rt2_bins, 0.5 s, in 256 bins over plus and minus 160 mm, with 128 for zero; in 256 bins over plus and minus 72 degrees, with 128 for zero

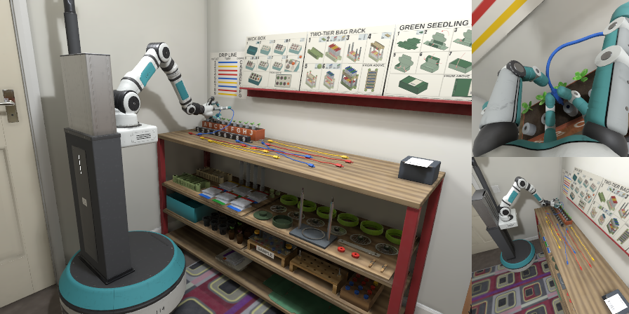R 816 144 916, 98 -10 -17, -18 -4 -98, 23, tips 0 -19 133, 111 -36 131, 12 16 133, -12 16 133, -113 -37 129. Base. Camera -623 -1312 1173, 71 65 -27, 68 -74 2

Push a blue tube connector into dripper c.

0 124 129 125 128 142 128 223 128 128 128 128 128 128 128 128 127 129 128 127 128 128 128 128 128 128
